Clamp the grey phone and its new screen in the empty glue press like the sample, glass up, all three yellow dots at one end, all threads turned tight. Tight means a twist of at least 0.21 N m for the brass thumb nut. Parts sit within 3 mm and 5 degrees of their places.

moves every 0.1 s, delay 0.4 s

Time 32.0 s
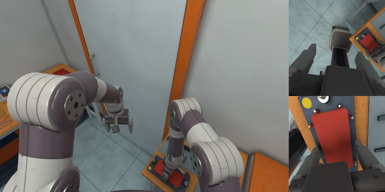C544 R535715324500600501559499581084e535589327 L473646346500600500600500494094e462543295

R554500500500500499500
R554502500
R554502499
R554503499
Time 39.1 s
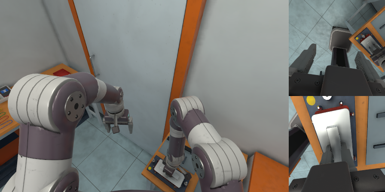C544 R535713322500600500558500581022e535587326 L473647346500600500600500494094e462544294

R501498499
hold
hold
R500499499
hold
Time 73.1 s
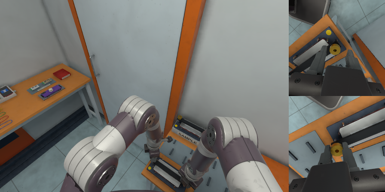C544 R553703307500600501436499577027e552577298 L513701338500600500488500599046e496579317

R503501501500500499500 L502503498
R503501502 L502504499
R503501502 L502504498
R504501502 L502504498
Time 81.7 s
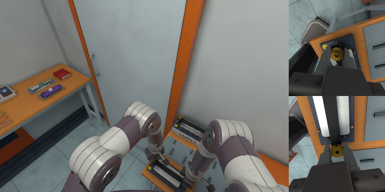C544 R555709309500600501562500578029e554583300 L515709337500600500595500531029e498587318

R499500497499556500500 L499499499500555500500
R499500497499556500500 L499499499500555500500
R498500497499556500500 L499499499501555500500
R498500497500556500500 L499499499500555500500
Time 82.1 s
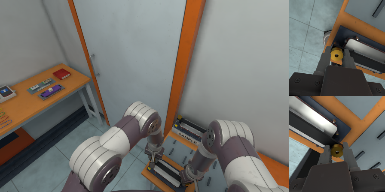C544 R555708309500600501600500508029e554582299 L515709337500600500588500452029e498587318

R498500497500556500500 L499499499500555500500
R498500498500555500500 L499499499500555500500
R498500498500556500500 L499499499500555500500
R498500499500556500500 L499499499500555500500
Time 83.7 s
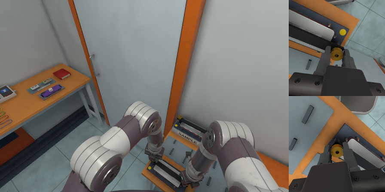C543 R555709309499600501402500481029e554583299 L515709338500600500407500538029e499587319

R499499499
hold
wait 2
R499499501501478500510 L499499499500478500510
R499500502501455500509 L499499500500455500509
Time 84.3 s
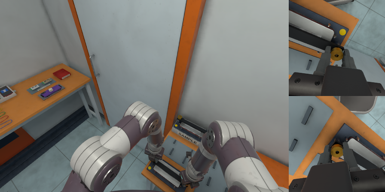C544 R555709308499600501402500482029e554583299 L515710337500600500407500538029e498587318

R499500501500446500500 L499499500500446500500
R499499500500446500500 L499500499500445500500
R499499500500445500500 L499500499500444500500
R499499500500445500500 L499499499500445500500
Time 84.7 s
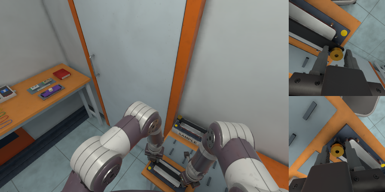C544 R555709309499600501408500461039e554583298 L515710337500600500401500517038e498587318

R499499499501446500500 L499499499500445500500
R499499499501446500500 L499499499500445500500
R499499499500446499500 L499499498500445500500
R499499499500446499500 L499499498500446500500
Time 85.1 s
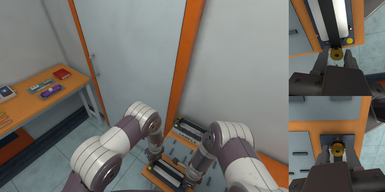C544 R555709309499600501476501403038e554583299 L515710338500600500427500432038e498587318

R499500500500446500500e500501500 L499500500500445500500
R500500500500446500500e500501498 L500500500500445500500
R500499498500445500500e501500499 L500499499500445500500
R499499498500446500500e501500500 L499498498500445499500
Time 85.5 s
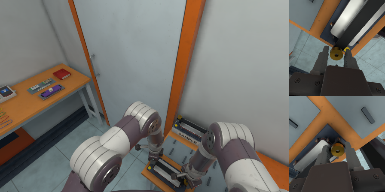C543 R555709309500600501544501410038e554583298 L515709338500600500489500401038e498587319

R499499499500446500500e500500499 L499499499501445499500
R499499500500445500500e500500499 L499500499500445500500
R499499500500445500500e500500498 L499500499500445500500
R499499499500445500500e500500498 L499499499500445500500
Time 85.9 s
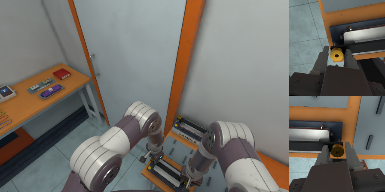C544 R555709309500600501598500480038e554583299 L515709338500600500572500430038e498587318

R499499499500445500500e500500498 L499499499500445500500
R499499499500446500500e501500498 L500499499500445499500
R500499500500446500500e501500498 L499499499500445499500
R500499500500445500500e501500499 L499499499500445500500
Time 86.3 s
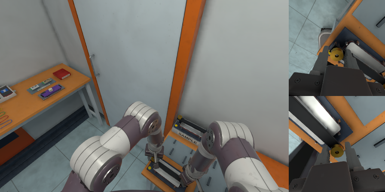C544 R555709309500600501587499549038e554583299 L515710338500600500600500494038e498587318

R499499499501445500500e500500497 L499499499500445500500
R499499499501445500500e500500497 L500499499500445500500
R499499499500445500500e500501497 L499499499500445500500
R499499499500446500500e500501497 L499499499501446500500
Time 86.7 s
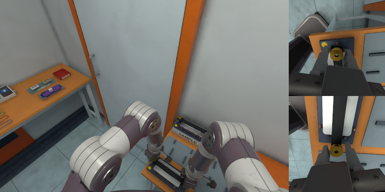C544 R555709309500600501515499599038e554583299 L515709338500600500566500576038e498587318

R499499499500445500500e500501496 L499500499501445500500
R499499499500453500485e500501496 L500500499500452500485
R499499500499491500500e500501499 L499499499500490500500
R500499500499531500500 L499499499500531500500
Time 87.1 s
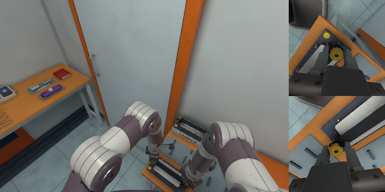C544 R555709309501600501447499585038e554583298 L515710338500600500501500600038e498587318

R499499501500551500500 L499499499500551500500
R499499501500556500500 L499499499500555500493
R499499500500557500493 L499499499500556500504
R500499500500556500500 L499499499500555500500
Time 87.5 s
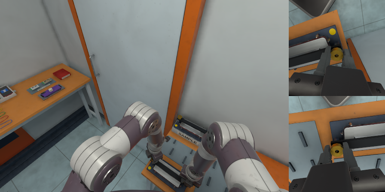C543 R556709309501600501420500560029e554583298 L515710338500600500464500593029e498587318

R500499500500556500504 L499499499500555500500
R500499500500556500500 L499499499500555500500
R500499500500557500500 L499499499500555500500
R500499500500557500500 L499499499500555500500
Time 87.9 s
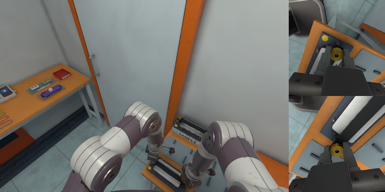C544 R556709309501600501487499599029e554583299 L515710338500600500543500590029e498587318

R500499500500556500500 L499499499500555500500
R500499500500556500500 L499499499500555500500
R500499499500557500500e500500502 L499499499500555501500
R500499499500557499500e500500500 L499499499500555501500
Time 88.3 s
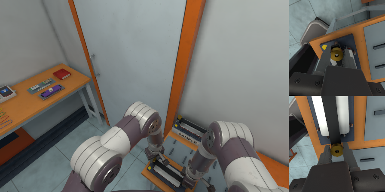C544 R556709309500600500563500578029e554583299 L515710338500600500595500531029e499587318

R500499499500556499500 L499499499500555500500
R500499499500556500500 L499499499500555500500
R500499499500556500500 L499499499500555500500
R500499498500556499500 L499499499501555500500
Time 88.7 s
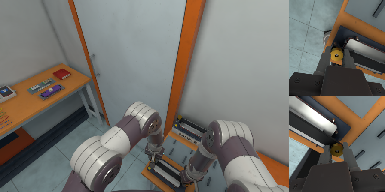C544 R555709308500600500600500507029e555583300 L515710337500600500588500452029e499587318

R500499498500556499500 L499499499501555500500
R500499498500556500500 L499499499500555500500
R500500498500556500500 L499499499500555501500
R500500498499556499500 L499499499501555500500
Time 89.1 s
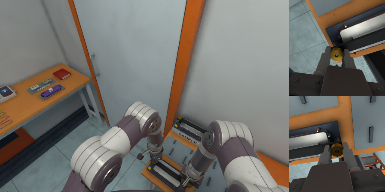C544 R555709309499600500574501433029e554583299 L515710337500600500526500403029e499587318

R500500497499556499500 L499499499500555500500
R500500497499557499500 L499499499500556500500
R500500497500557500500 L499499499501555500500
R500500497500557499500 L499499499501555500500
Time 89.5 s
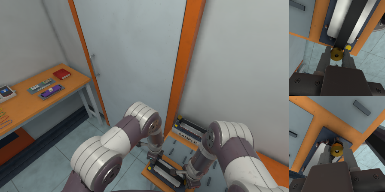C544 R555709309499600501503501400029e555583299 L515710337500600500448500415029e499588318

R500500497499556499500 L499499499500555500500
R500500497499552499500 L499499499500551500500
R499500497500534499500 L499499499500532500500
L499499499500512500500
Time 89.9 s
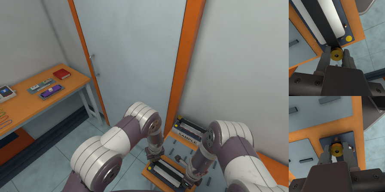C544 R555709309499600501429500430029e555583299 L515710337500600500402500480029e499587318

hold
R499499497499501500500
hold
hold
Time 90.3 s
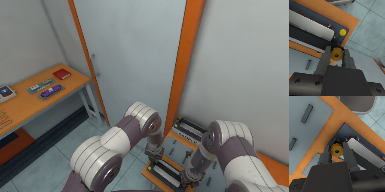C544 R555709309499600501402499482029e554583299 L515710337500600500407500537029e498588318

R499499497500478500510 L499499499500478500510
R499499497500455500509 L499499499500455500509
R500499499500446500500 L499499499500445500500
R500500500500446500500 L499499500500445500500
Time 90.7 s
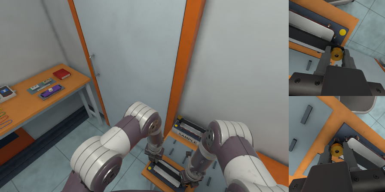C544 R555709309499600501402499482029e554583300 L515710337500600500407500538029e498587318

R499500500500446501500 L499499500500445500500
R499499500500446501500 L499499499500445500500
R499499500501446500500 L499499499500446500500
R499499499501445500500 L500500499500445500500
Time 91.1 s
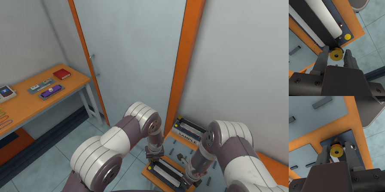C543 R555709309500600501438500421038e554583300 L515710338500600500406500467038e498588319

R499499499500446500500 L500500499500445500500
R499499499500446500500 L499499499500445500500
R499500500500445500500 L499499499500445500500
R499499500500446500500 L499499499500445500500
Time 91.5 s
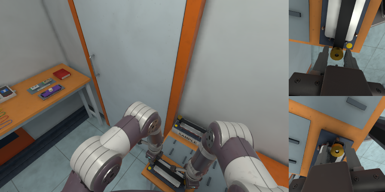C544 R555709309499600501504501400038e554583299 L515710338500600500450500414038e498587318

R499499499500446500500 L499499499500445500500
R499499499501446500500 L499499499500445500500
R499499499501445500500 L499499499500445500500
R499499499500445500500 L500499499500445500500
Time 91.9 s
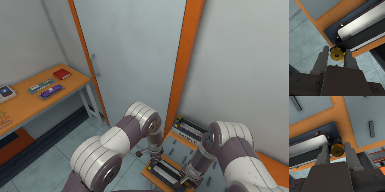C544 R555709309499600501576501435038e554583299 L515710338500600500529500404038e498588318

R499500499500446500500e500500501 L500499499500445500500
R499499499500446500500e500500502 L499500499500445500500
R499499499501446500500 L499500499501445499500
R499499499501446500500e501500501 L499499499501445499500
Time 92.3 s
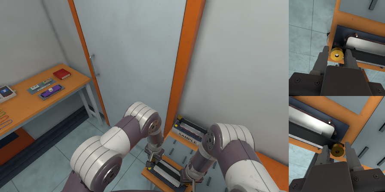C544 R555709309499600501599501511038e554584298 L515710338500600500589500455038e498588318

R499499499500446500500e501500500 L499499499500445500500
R499499499500445501500e501500499 L499499499500445500500
R499500499500446501500e501500499 L499499499500446500500
R499500499501445501500e501500498 L500499499500445499500
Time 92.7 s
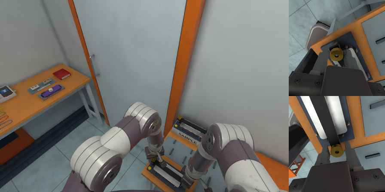C544 R555709309500600501553499585038e554584298 L515710337500600500590500543038e498588318

R499499499501445501500e501501497 L499499499500445499500
R499499499500445501500e501500497 L499499499500445500500
R499499500500446501500e501500497 L499499499500446500500
R500499500501453501485e501500497 L499499499500453500485
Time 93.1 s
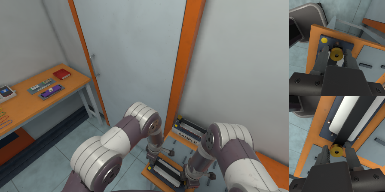C544 R555709309500600501475500597038e554584298 L515710338500600500531500595038e498588318

R500499499501490501500e502500500 L499499499500490500500
R499499501501531501500 L500500499500530500500
R499499500500551500500 L499500499500551500500
R499499500500555500494 L499500499501556500500
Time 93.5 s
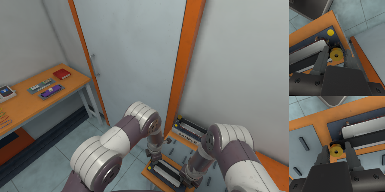C544 R555709309500600500419500558035e554584297 L515710338500600500463500593038e498587318

R499499500500556500500 L499500499500556500493
R500499500500555500500 L499500499500555500504
R500499499499555500500 L499500499500555500500
R500499499499555500500 L499500499500555500500
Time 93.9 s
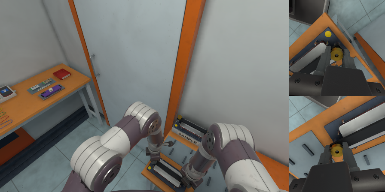C543 R555709309499600501449499586028e554584298 L515710338500600500503500600029e498587319

R500499499500555499500 L499500499500556500500
R500499498500554499500 L499500499500555500500
R500499498500555500500 L499500499500555500500
R500499498499555500500 L499500499500555500500
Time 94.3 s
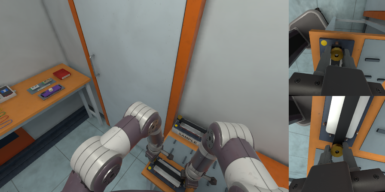C544 R555709309499600500528500596028e554583299 L515710338500600500575500566029e499587318

R500500498499554500500 L499500499500555500500
R500500498499555499500 L499500499500555500500
R499500497500555499500 L499500499500555500500
R499500497500554499500 L499500499500555500500
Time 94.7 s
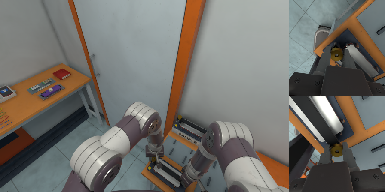C544 R555709309499600501593501536028e554583299 L515710338500600500598500481029e498587318

R499500497499555500500 L499500499501555500500
R499500497499555500500 L499500499501555500500
R499500497499554500500 L499500499500555500500
R499500496499554499500 L499500499500555501500
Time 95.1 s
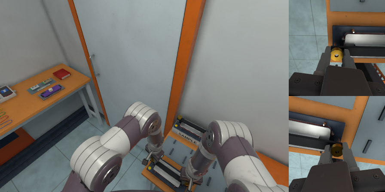C544 R555709309499600501590501457027e554583299 L515710338500600500553500415029e498588318

R499500496499555499500 L499500499501555501500
R498500496499554499500 L499500499500555500500
R498500496499554500500 L499500499500555500500
R498500496499555500500 L499500499500555500500
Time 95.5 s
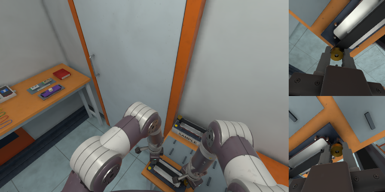C544 R555709309499600501531501405027e554583300 L515710337500600500475500403029e498588318

R498500496499555500500 L499500500500555500500
R498500496499555500500 L499500500500556500500
R498500496499554499500 L499500500500555500500
R498500496499550499500 L499500500500551500500
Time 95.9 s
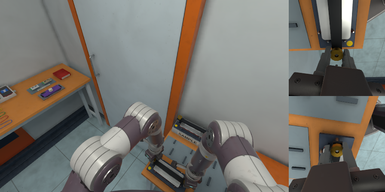C544 R555709309499600501461501408027e554583299 L515710337500600500418500442029e498588318

R498500496499532500500 L499500500500533499500
R498500496499512500500
hold
L499500500501500500500
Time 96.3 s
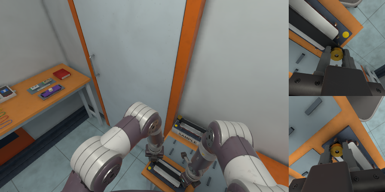C544 R555709309499600502407500464027e554584300 L515710337500600500402500520029e498588318

hold
hold
R499499499500500500500
hold
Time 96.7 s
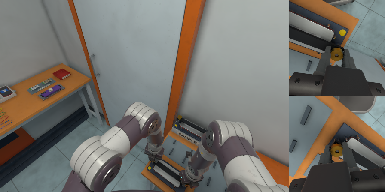C544 R555709309499600502401500484027e554584300 L515710337500600500408500539029e498588318

hold
hold
R499499498499476500511 L499500500500477500510
R499499497499453500500 L499500500500454500509
R499500497500444501500 L499500499501444500500
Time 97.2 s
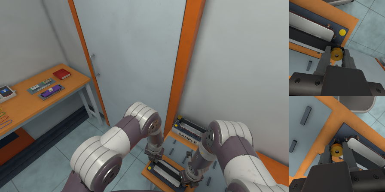C543 R555709310499600502401500484027e554584300 L515710338500600500408500539029e498588318

R499500499501444501500 L499499499501444500500
R499499499501445501500 L500498499500445500500
R499499499500446500500 L500499499500445500500
R500499500500446500500 L499499499500445500500
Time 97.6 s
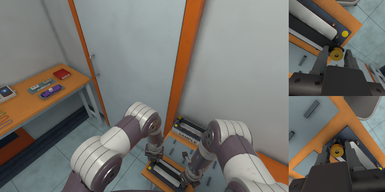C544 R555709309499600500412500453038e554583300 L515710338500600500400500508038e498588319

R500499500500446500500 L499499500500445500500
R499499500500445501500 L499499500500445500500
R499499499501445501500 L499500499500445500500
R499499499501446500500 L499499498500445500500
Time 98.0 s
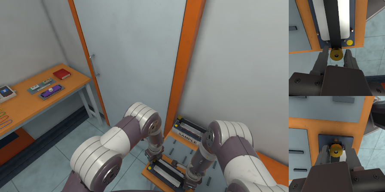C543 R555709309499600501475500403038e554584300 L515710338500600500426500432038e498588318

R499499500501446500500 L500499498501445500500
R499500499500446500500 L499499499501445500500
R499500499500445500500 L499500500500445499500
R499499500500445500500 L499499500500444499500
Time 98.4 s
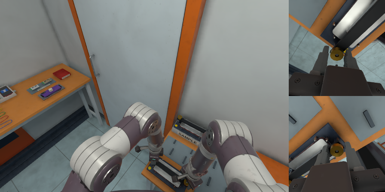C544 R555709309499600501553501416038e555584299 L515710337500600500499500400038e498588318

R499499500500446500500 L499499499500445500500
R499499499500446500500 L499499498500445500500
R499499499501446500500 L499499498500445499500
R499499499501446500500 L500499499500445499500
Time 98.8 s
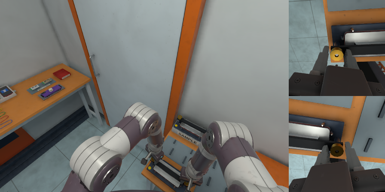C544 R555709309499600501600501491038e554584299 L515710338500600500579500438038e498588318

R499500499501446500500 L499499499500445500500
R499500500500445500500 L499500499500445500500
R499499499500446500500e500500501 L499500499500445500500
R499499499501446500500e500499501 L499499500500445500500
